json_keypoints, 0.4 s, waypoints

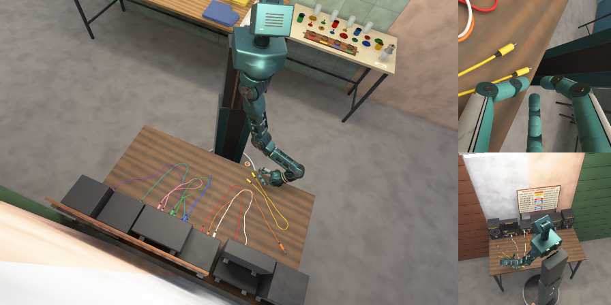R 260 141 63, -53 -57 -63, -85 35 39, 21, tips 0 -18 152, 16 9 153, -16 9 152. Base. Camera 807 -231 1374, -46 12 -88, 6 99 11
{"arm": {"points": [323.3, 209.8, 137.9, 277.6, 133.8, 54.6, 242.9, 148.0, 70.6], "thumb": [0.0, -18.4, 152.2], "index": [16.4, 9.5, 152.6], "middle": [-16.1, 9.3, 152.4]}, "base": [0.0, 0.0, 0.000]}

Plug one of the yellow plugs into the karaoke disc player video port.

{"arm": {"points": [323.0, 234.0, 114.5, 282.2, 147.9, 38.8, 246.8, 159.3, 55.9], "thumb": [0.0, -18.7, 152.9], "index": [16.6, 9.3, 152.6], "middle": [-16.1, 9.6, 152.4]}}
